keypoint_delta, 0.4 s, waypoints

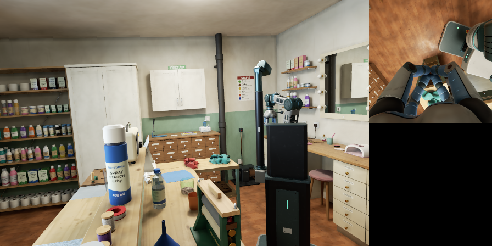R 737 277 1831, 0 100 0, -81 0 -58, 7, tips 0 -13 157, 13 0 156, 0 14 156, -13 0 156. Base. Camera 564, -1 10 99, 100 6 0

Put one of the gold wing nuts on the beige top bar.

R500499499493501497505501505t499513493i482497489m497479487r520497488 B396490617
